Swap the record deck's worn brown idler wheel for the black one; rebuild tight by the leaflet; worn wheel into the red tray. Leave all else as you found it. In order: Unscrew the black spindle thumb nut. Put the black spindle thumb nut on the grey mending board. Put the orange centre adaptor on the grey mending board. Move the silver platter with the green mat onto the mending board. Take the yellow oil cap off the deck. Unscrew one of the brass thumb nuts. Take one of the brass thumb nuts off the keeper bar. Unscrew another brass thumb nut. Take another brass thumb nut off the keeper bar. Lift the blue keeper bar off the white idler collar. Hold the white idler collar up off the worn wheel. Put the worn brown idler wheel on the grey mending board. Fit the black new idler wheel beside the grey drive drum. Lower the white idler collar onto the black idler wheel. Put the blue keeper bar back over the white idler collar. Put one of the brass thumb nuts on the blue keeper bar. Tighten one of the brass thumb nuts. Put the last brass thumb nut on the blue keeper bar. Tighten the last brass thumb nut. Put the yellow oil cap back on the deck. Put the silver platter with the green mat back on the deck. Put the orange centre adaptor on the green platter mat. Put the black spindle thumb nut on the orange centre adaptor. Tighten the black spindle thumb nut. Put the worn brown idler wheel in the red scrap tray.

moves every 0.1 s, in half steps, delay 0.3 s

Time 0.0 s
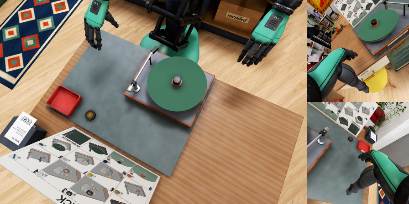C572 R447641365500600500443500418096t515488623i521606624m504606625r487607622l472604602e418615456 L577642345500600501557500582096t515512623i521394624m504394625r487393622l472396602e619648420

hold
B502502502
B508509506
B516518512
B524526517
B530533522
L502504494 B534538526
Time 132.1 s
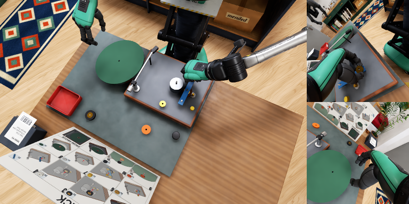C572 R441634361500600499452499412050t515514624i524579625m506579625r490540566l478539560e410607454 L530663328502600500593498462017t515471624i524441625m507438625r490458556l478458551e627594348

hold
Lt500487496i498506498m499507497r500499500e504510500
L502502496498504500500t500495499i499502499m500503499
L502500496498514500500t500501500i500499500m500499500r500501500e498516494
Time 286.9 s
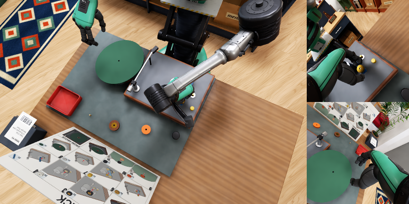C572 R441635360500600500452500412049t515515625i524579626m507579625r490540566l479539559e410606454 L517662305500600500433500425033t515477625i524429625m507429625r490460566l478461560e563598335

L502498498500392502500
L502498500500392502500
L502498500500392504500
L502500500500392504500
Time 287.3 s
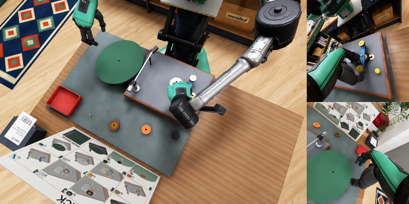C572 R441635360500600500452500412049t515515625i524579626m507579625r490540566l479539559e410606454 L517662305501600500514500401033t515477625i524429625m507429625r490460566l478461560e579599332

L500500500500392504500
L500502502500392502500
L500502502500398504500e575460534
L498500504498434504500
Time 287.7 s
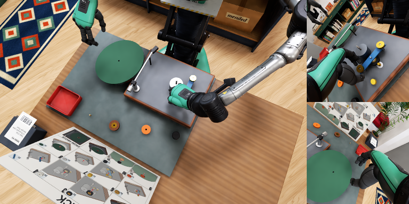C572 R441635360500600500452500412049t515515625i524579626m507579625r490540566l479539559e410606454 L517663305501600500573499432033t515477625i524429625m507429625r490460566l478461560e595597333

hold
hold
hold
Lt500496500i500502500m500503500
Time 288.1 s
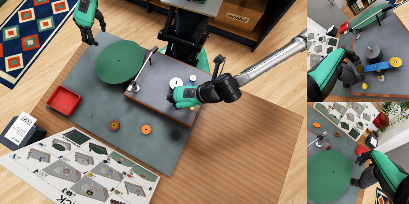C572 R441634360500600500452500412049t515515625i524579626m507579625r490540566l479539559e410606453 L517663305500600500599500483033t515477625i524429625m507429625r490460566l478461560e609591339

Lt500494500i500504500m500505500
Lt500494500i500504500m500505500
Lt500494500i500504500m500505500
Lt500500499i500504500m500505500
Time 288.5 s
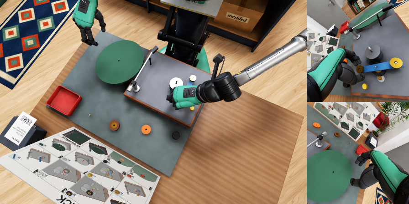C572 R441635360500600500452500412049t515515625i524579626m507579625r490540566l479539559e410606453 L517663305500600500599500483030t515475625i524430625m507430625r490460566l478461560e610590339

Li500504500m500505500
Li500505500m500505500
Li500505500m500500499
Li500505500
